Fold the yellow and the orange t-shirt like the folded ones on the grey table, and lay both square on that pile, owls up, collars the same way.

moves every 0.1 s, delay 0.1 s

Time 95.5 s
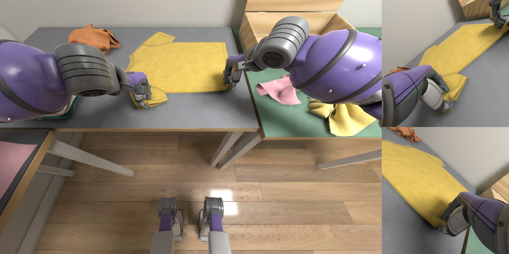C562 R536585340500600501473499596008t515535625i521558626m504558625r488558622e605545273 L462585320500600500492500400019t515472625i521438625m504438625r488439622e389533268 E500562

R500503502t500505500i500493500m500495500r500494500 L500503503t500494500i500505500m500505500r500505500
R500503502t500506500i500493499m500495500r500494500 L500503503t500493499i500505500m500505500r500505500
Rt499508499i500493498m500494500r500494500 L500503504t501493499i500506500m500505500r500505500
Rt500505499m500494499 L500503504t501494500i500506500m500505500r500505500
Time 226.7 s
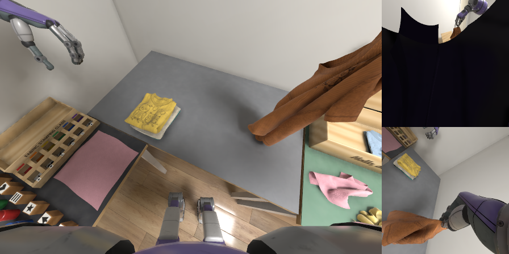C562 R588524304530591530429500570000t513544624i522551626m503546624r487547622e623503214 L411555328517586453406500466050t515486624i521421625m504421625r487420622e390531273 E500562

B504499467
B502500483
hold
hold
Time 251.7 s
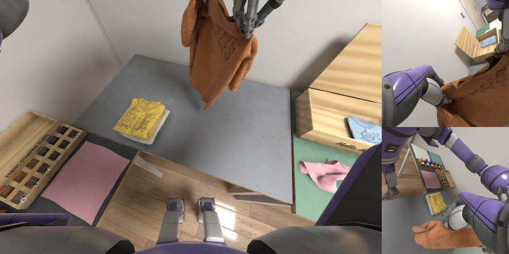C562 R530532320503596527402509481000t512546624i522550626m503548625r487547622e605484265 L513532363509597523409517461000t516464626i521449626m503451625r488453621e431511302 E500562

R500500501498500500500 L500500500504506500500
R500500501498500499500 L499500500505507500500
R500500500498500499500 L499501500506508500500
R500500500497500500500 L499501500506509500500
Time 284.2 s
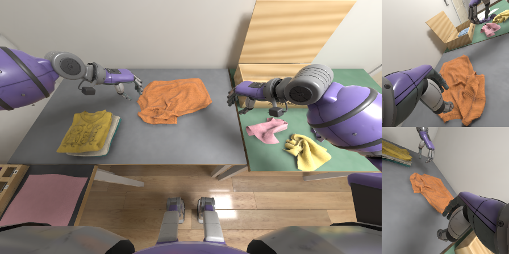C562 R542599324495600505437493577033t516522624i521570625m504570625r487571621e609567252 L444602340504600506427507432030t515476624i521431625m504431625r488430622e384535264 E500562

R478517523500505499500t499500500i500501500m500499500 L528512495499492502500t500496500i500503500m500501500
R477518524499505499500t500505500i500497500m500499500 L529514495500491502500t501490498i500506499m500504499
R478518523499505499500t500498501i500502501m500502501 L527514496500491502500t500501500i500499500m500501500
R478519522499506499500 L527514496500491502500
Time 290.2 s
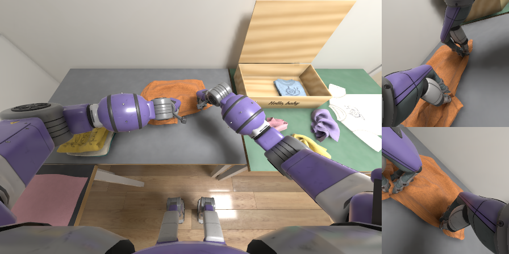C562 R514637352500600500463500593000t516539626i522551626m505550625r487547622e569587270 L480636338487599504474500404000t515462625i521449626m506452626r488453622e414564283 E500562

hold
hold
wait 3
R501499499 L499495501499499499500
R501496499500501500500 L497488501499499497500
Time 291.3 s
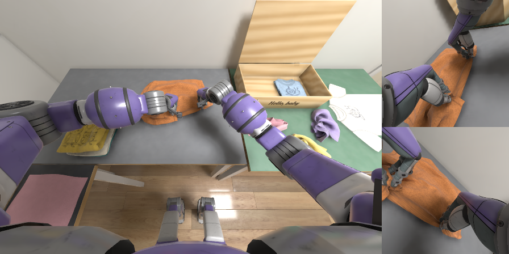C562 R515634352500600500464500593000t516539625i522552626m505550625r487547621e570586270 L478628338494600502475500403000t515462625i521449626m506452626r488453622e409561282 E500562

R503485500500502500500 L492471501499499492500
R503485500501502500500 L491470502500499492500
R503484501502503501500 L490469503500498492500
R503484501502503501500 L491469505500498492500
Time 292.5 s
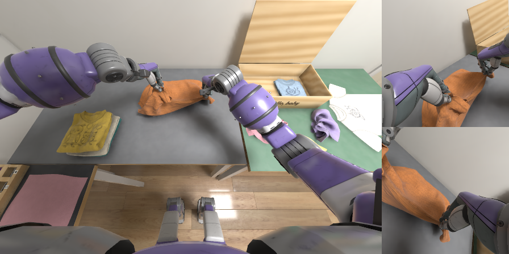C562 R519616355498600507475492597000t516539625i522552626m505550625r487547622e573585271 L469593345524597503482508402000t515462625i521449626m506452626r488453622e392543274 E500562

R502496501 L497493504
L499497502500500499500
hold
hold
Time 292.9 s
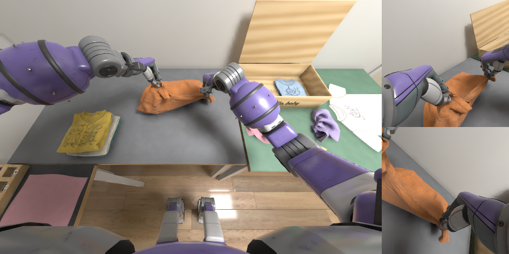C562 R519614355498600508476492597000t516539625i522552626m505550625r487547622e574584271 L468590346527596504482509402000t515462625i521449626m506452626r488453622e391542273 E500562

hold
hold
L500500500
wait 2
R500494501501501501500 L499494503501500499500
R501487503502501501500 L498488506
R503481505503501501500 L498482509502500499500
R504480506503501500500e505493506 L498481510503500498500
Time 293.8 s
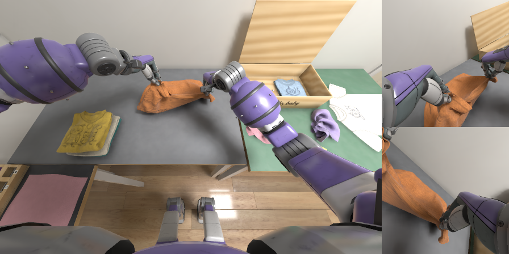C562 R519612356497600510476490597000t516539625i522552626m505550625r487547621e574584271 L467588348528596505483510402000t515462625i521449626m506452626r488453622e391541273 E500562

R504477506503501500500 L498478511503500498500
R503474507503501501500 L497476513503499497500
R503472508504501501500 L497473514504499497500
R504471509504501501500 L496471515504500497500
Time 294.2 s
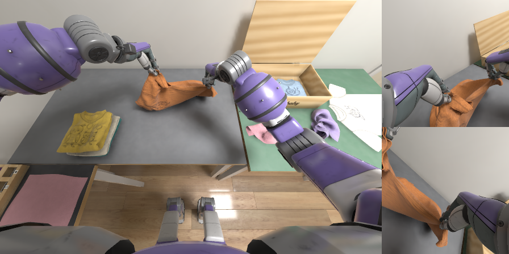C562 R521602358497599514478486596000t516539625i522552626m505550625r487547621e575581274 L466579352530595508483514402000t515462625i521449626m506452626r488453622e391539274 E500562

R504469511505502501500 L497470516504500497500e501488504
R504466512505502501500 L497468518504500497500
R503465512505501501500 L497467518505500497500
R503466512505501501500 L497467518505500497500
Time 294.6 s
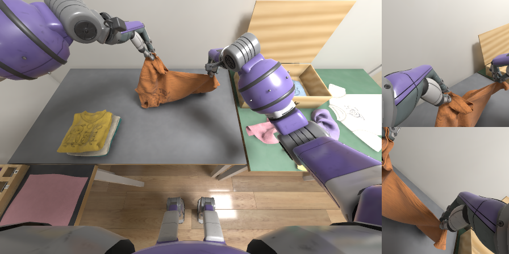C562 R522590363496598521480479596000t516539625i522552626m505550625r487547621e575578278 L465567360534593514484520403000t515462625i521449626m506452626r488453622e392535276 E500562

R503465514505502501500 L497466519505499496500
R502464515505502501500 L497465519505499496500
R502464515506502501500 L497464520505500497500
R502465515506501501500 L498465520505500497500
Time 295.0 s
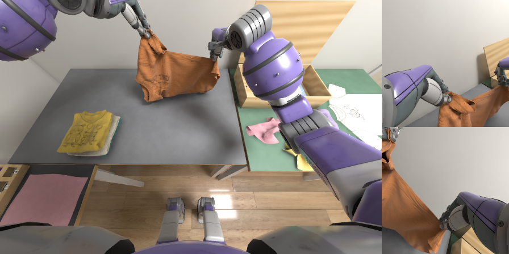C562 R523575369495596528483472594000t516539625i522552626m505550625r487547621e574572284 L464553368539590521486528405000t515462625i521449626m506451626r488453622e393532278 E500562

R501466516507501501500 L498464520506500497500e507488509
R500466516507501501500 L498465520507500498500
R501466517507501501500 L498466519508500498500
R501467518507501501500 L499467519507501498500
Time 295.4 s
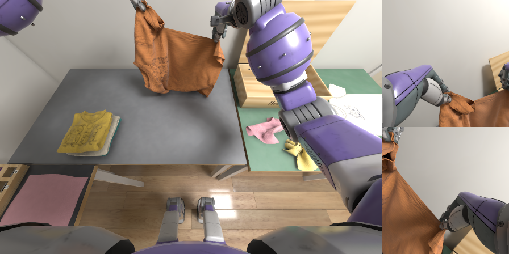C562 R524560376494593536485463592000t516540625i522552626m505550625r487547622e572566289 L463538376542586527487536408000t515462625i521449626m506451626r488453622e397527282 E500562

R501469518507501501500e497483512 L498468519507501498500
R501469517507501501500 L498468519507500498500
R501471517506501501500 L498470518507500498500
R500472517506501501500 L499470517506500498500
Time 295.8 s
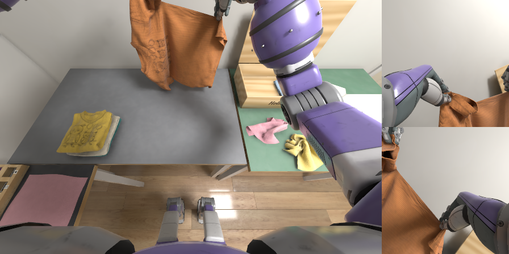C562 R524547383493589545486454588000t516540625i522552626m505550625r487547622e570559294 L463524384545582535487545412000t515462625i521449626m506451626r488453622e401524286 E500562

R500475516506500501500 L499474515505500498500
R500477515505500501500 L499476514505500498500
R501479514505501501500 L500477514505500499500
R501481513505501501500 L500480513505500499500e510490506
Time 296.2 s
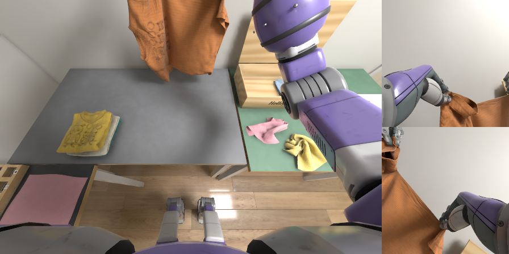C562 R524536390492585552487448584000t515540625i522552626m505550625r487547622e568553298 L462513391548578541488552415000t515462625i521449626m506451626r488453622e406520290 E500562

R500484512 L500483511504500499500
R500486510503500500500 L499485508504500499500
R500493505 L499492505
hold
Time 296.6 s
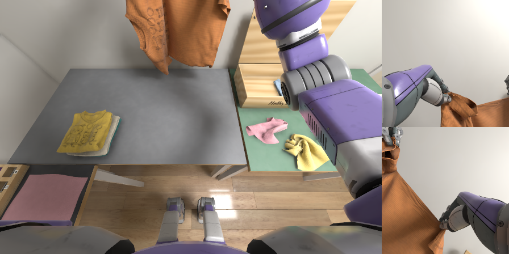C562 R524529396492582556489443582000t515540625i522552626m505550625r487547622e565549300 L463505396549575545489557419000t515462625i521449626m506452626r488453622e410517293 E500562

R500500500
hold
hold
hold
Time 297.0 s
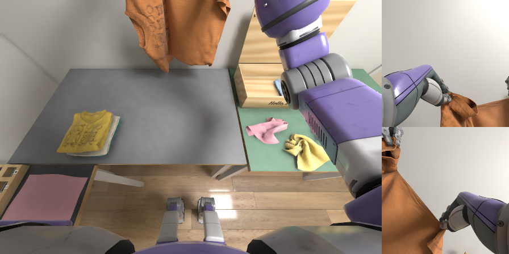C562 R524528396492582557488443581000t515540625i522552626m505550625r487547621e565548300 L462504396549574546489558419000t515462625i521449626m506452626r488453622e410517293 E500562

hold
hold
hold
hold
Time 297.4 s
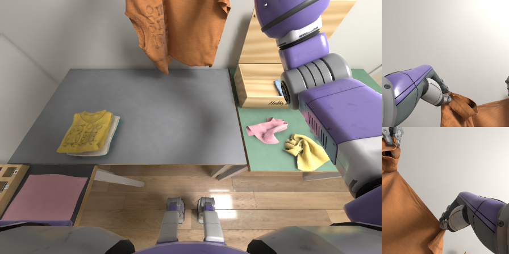C562 R524528396492582557488443581000t515540625i522552626m505550625r487547621e565549300 L462504396549574546489558419000t515462625i521449626m506452626r488453622e410517293 E500562

hold
hold
hold
hold
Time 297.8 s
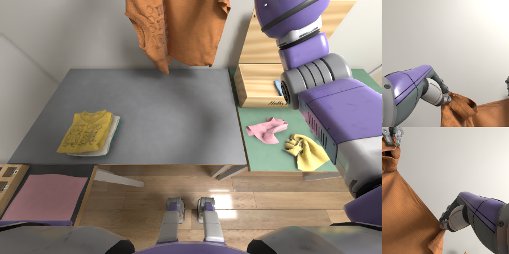C562 R524528396492582557488443581000t515540625i522552626m505550625r487547621e565549300 L462504396549574546489558419000t515462625i521449626m506452626r488453622e410517293 E500562

hold
hold
hold
hold
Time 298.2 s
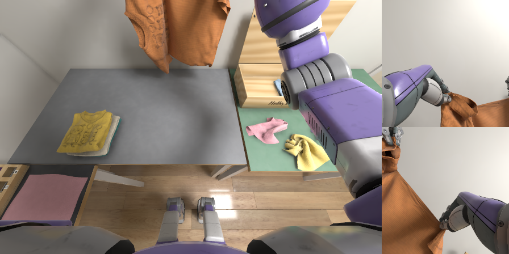C562 R524528396492582557488443581000t515540625i522552626m505550625r487547622e565549300 L462505396549574546489558419000t515462625i521449626m506452626r488453622e410517293 E500562

hold
hold
hold
hold
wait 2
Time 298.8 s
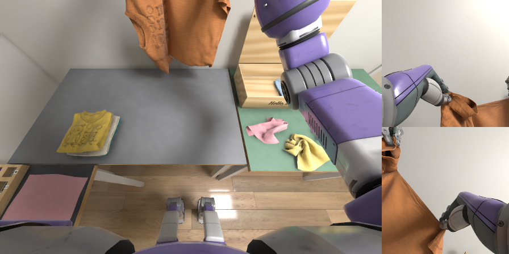C562 R524528396492582557488443581000t515540625i522552626m505550625r487547621e565549300 L462504396549574546489558419000t515462625i521449626m506452626r488453622e410517293 E500562

hold
hold
hold
hold
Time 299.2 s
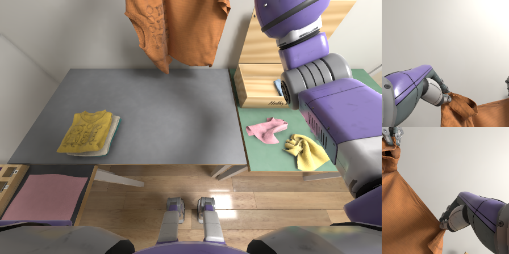C562 R524528396492582557488443581000t515540625i522552626m505550625r487547621e565549300 L462504396549574546489558419000t515462625i521449626m506452626r488453622e410517293 E500562

hold
hold
hold
R501500508 L501502507
R503501517501500500500 L501504515
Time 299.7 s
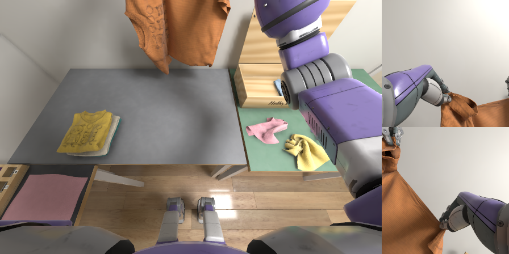C562 R524528396492582557488443581000t515540625i522552626m505550625r487547621e565549300 L462505396549574546489558419000t515462625i521449626m506452626r488453622e410517293 E500562

R504502522 L502507521
R504503523502500501500 L502508523501500500500
R504502523 L502509522502500500500
R505504522502500500500 L501509521502500500500
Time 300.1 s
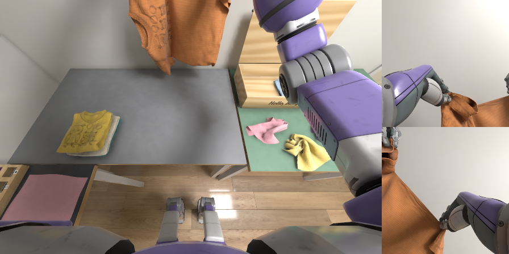C562 R526529405492581558489441580000t515540625i522552626m505550625r487547621e563545302 L463507405549574546488558419000t515462625i521449626m506452626r488453622e418517297 E500562

R504505520502500500500 L501511519502500500500
R504508517502500500500 L501513517
R503508513502500500500 L501516515502499500500
R502510507 L500517511
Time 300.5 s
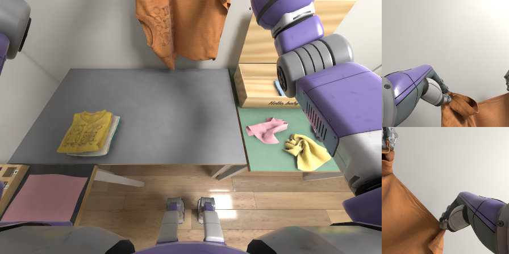C562 R527531413492580560489440579000t515540625i522552626m505550625r487547622e560542303 L464512413549573548488560421000t515462625i521449626m506452626r488453622e427517301 E500562

R501514500 L500519505
R500519495498500500500 L500520499499500500500
R500523490497501500500 L499523493498500500500
R500528486496501500500 L499526488497500500500
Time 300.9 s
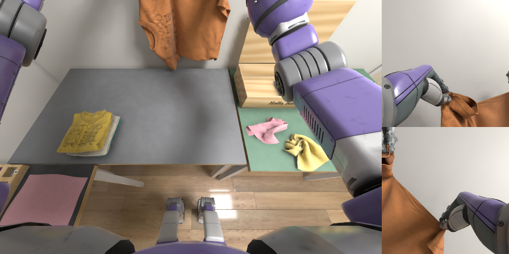C562 R528538413492580559489441580000t515540625i522552626m505550625r487547621e560544302 L464520414549573548489560421000t516462625i521449626m506452626r488453622e429521302 E500562

R500529484496500499500 L499528484496500500500e473517489
R500528483496500499500 L500529482496500501500e473515488
R500526482496500499500 L500527481496500501500e476513488
R500526481495500500500 L501527481495501501500e479511489
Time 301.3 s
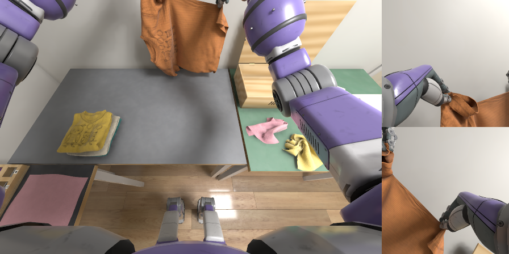C562 R528550406493583555489445583000t515540625i522552626m505550625r487547621e563553299 L464532408548575545489556418000t515462625i521449626m506452626r488453622e419528298 E500562

R500524479494500500500e512516490 L500525479495501501500
R500526478494500499500 L500526478494501502500
R500523477495500499500 L500523476494500502500
R499524476494499499500 L500524475494500502500
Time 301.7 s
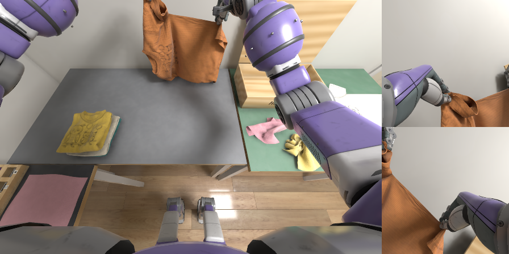C562 R528561396494588548488452587000t515540625i522552626m505550625r487547621e568563293 L464543397547580538487549414000t515462625i521449626m506452626r488453622e408533292 E500562

R500524474494500499500i496478490 L500526473494501502500
R500523473494500499500 L500524473494501502500
R500524473494500499500 L500524472494501502500
R500523474494500500500t504536482 L500523472494500502500
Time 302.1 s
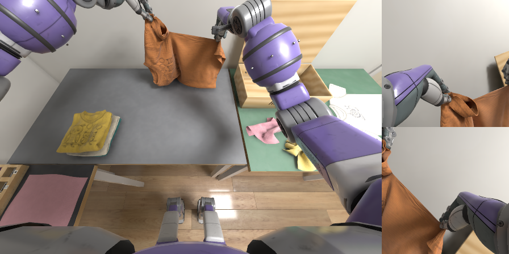C562 R528570386495591541487458590000t515540625i522551626m505550625r487547621e571568288 L464553387545584532485542410000t515462625i521449626m506452626r488453622e403535287 E500562

R500524473494500500500 L500524472494500502500
R500523473494500499500 L501523473494501502500
R500523474494500499500 L501524474494501502500
R500524475494499499500 L500525474494501502500
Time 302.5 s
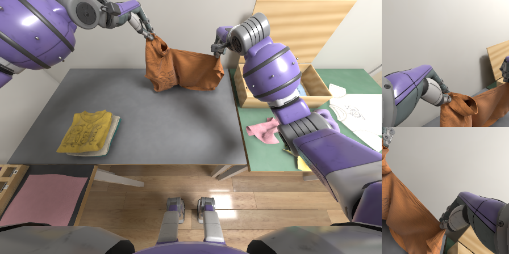C562 R528579375495594534487466593000t515540625i522551626m505550625r487547621e574574282 L464563376543587525484534407000t515462625i521449626m506452626r488453622e397538281 E500562

R500524476494499499500 L500524474495501502500
R500524476494500499500 L500524474495502502500
R499524476494500499500 L500524475495502502500e491500489
R500524476495499499500 L500524475495503502500e492500489
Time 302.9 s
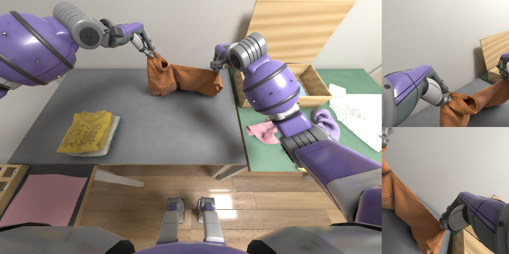C562 R528590364496596526486473595000t515540625i522551626m505550625r487547621e577579276 L464573364540590518481527405000t515462625i521449626m506452626r488453622e393541275 E500562

R500522477495499499500 L500522476495503503500
R500523476495499499500 L500523475495502503500
R500523477495500499500e508506486 L500523476495502502500
R500522478495500500500 L500522477495502502500
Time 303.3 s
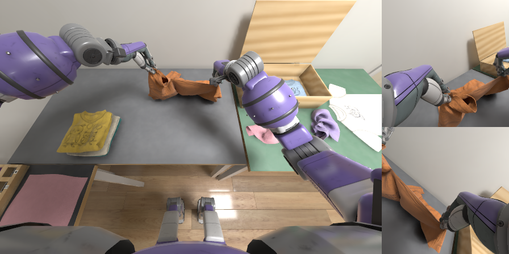C562 R527599354497598519485480597000t515540625i522552626m505550625r487547621e579583269 L464583354538592510478520405000t515462625i521449626m506452626r488453622e390542271 E500562

R500520479495499500500 L501520479496502502500
R500520479495499499500 L501521478496502502500
R500520480495500499500 L500520479496502502500
R500520480496500499500 L500519479495502502500
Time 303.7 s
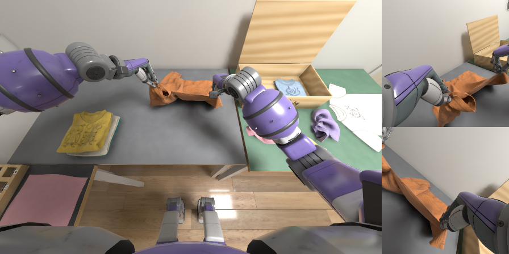C562 R528608345498599513484487598000t515540625i522552626m505550625r487547621e582585263 L464592345535593504475514404000t516462625i521449626m506452626r488453622e388543267 E500562

R500518481496499499500 L500518480496502502500
R500517481496499499500 L500518481496502502500
R500516483496500500500 L500517482497502502500
R500516484497500500500 L501516483497501501500
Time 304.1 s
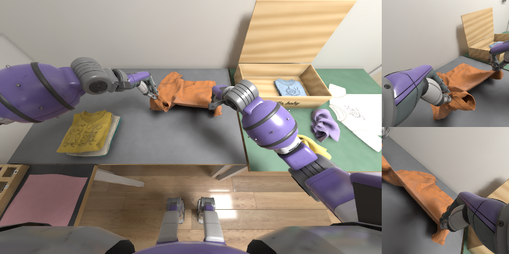C562 R527615337499600507483493598000t515540625i522552626m505550625r487547621e583588258 L464599337533594498472508404000t516462625i521449626m506452626r488453622e386545264 E500562

R500515485497500499500 L500515484497501501500
R500514486497500499500 L500513485497501502500
R500512487497500500500 L500512487497501502500
R500512488497499500500 L500511488497501501500
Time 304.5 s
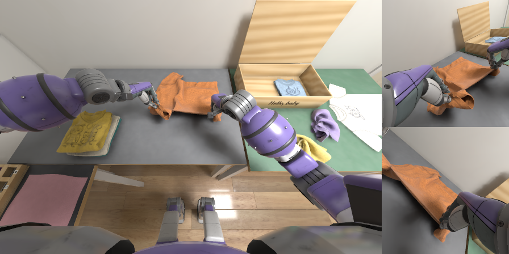C562 R528621331500600503483497599000t515540625i522552626m505550625r487547621e584589253 L464605330531595494470503405000t516462625i521449626m506452626r488453622e385546261 E500562

R500510490 L500510489498501501500
R500509491498500499500 L500508490498501501500
R500505494 L500505494
L500502498
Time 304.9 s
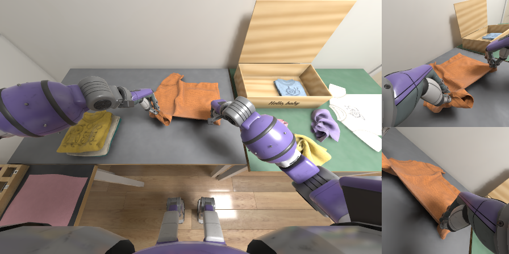C562 R528625326500600500483500599000t515540625i522552626m505550625r487547621e585590250 L464609325529595490469500405000t516462625i521449626m506452626r488453622e385547260 E500562

R500500500
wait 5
R500500498 L500502497501501501500
R500500496500501500500 L500504493
R500501494500502500500 L499506489501501502500
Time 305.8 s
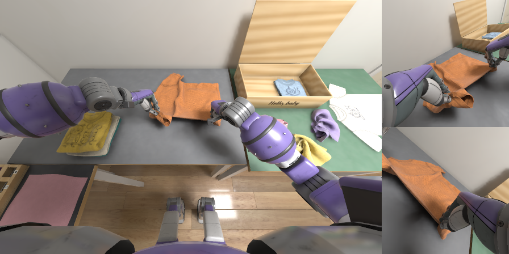C562 R528625326500600500483500599000t515540625i522552626m505550625r487547621e585590249 L464609325529595490469500405000t516462625i521449626m506452626r488453622e385547260 E500562

R500501494500503501500 L499507487501502502500
R500501493500503500500 L500509485500502503500e498499496
R501500493500503500500 L500510484500502503500e498499496
R501501492500503500500 L500511484501502503500
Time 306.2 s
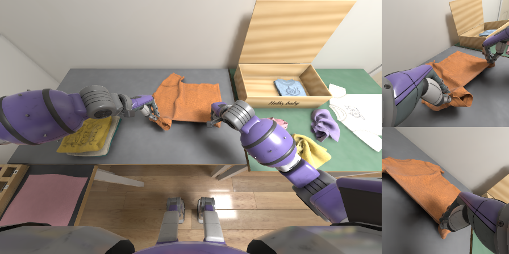C562 R528626324500600500486500599000t515540625i522552626m505550625r487547621e585591247 L464613320526596491467500406000t516462625i521449626m506452626r488453622e384548258 E500562

R501502493499503500500 L500512482501502503500
R500501493499503500500 L500512481501503504500
R499501494498503500500 L500513482501503504500
R499502494497503499500 L501514483500503504500
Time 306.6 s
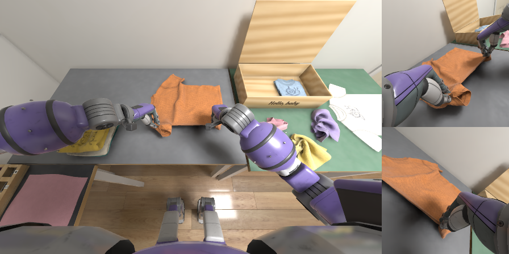C562 R528626321500600499491501600000t515540625i522552626m505550625r487547621e584592245 L463617313521597492464500407000t516462625i521449626m506452626r488453622e383549255 E500562

R500503494497503499500 L501515483498504505500
R500503494498503500500 L501514483497504506500
R500503495498502500500 L501514483497504506500
R499502496498502500500 L502514485497504506500
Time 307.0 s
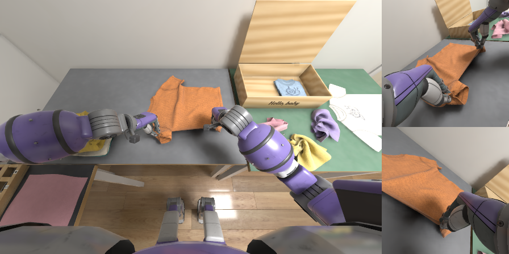C562 R528627318500600496495504600000t515540625i522552626m505550625r487547621e583592244 L463623306514598489459496409000t516462625i521449626m506451626r488453622e384551254 E500562

R499503496498502500500 L501513487498503505500
R499503497498502500500 L501512488498503505500
R499503497498502500500 L502511488498503504500
R499502498498502500500 L502510491498503504500
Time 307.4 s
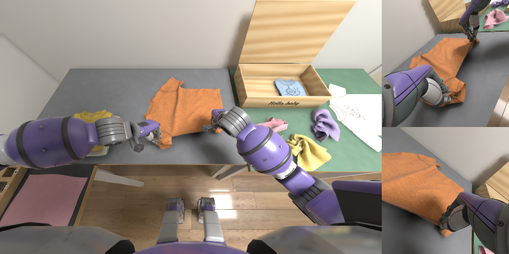C562 R527628316500600493498507600000t515540625i522552626m505550625r487547621e582593244 L464629300506599485455490411000t516462625i521449626m506451626r488453622e385553254 E500562

L500508493499502503500
hold
L500501498
hold
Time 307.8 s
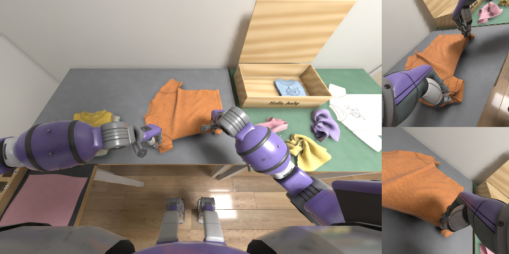C562 R527629316500600491500509600000t515540625i522552626m505550625r487547621e581594244 L464632297501599484453486413000t516462625i521449626m506451626r488453622e386555255 E500562

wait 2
R500500500498501500500t503531485i497481492m500494497r500502500
R500500500497501500500t501512494i498498499m499505500r499511501
R500500500495500500500t500489499i499513500m499518501r500521501
R501500500494500500500t501480500i500518500m500522501r499522501
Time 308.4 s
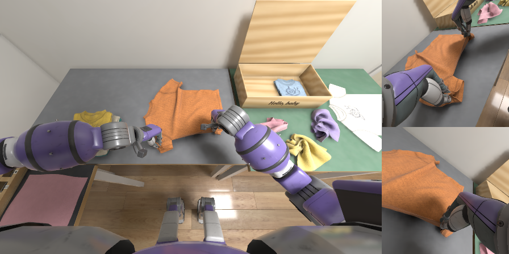C562 R527629316500599489500511599000t514540625i521552626m504551625r487551622e580594245 L464632297501599484453486413000t516462625i521449626m506451626r488453622e386555255 E500562

R501500500493500500500t501477500i500519499m500516500r501513499
R500499500493500500500t500488500i500511499r501506499
R500499500493500500500t500497500
R500499500493500500500t500501500
